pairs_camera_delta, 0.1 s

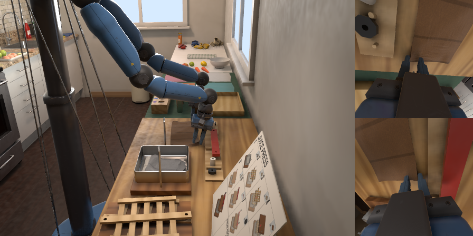R 95 106 1481, -20 90 39, 98 19 7, 23. L 96 2 1722, -14 91 39, -99 -13 -4, 23. Base. Camera 709, -3 -92 -40

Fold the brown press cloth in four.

R: position x=+10 y=-1 z=+0 rotation rx=-0.3 ry=+0.7 rz=-1.7 grip=+5 | L: position x=+10 y=-1 z=+0 rotation rx=+0.2 ry=+0.6 rz=-1.5 grip=+3 | base forward=+0 left=+0 turn_left=+0.0
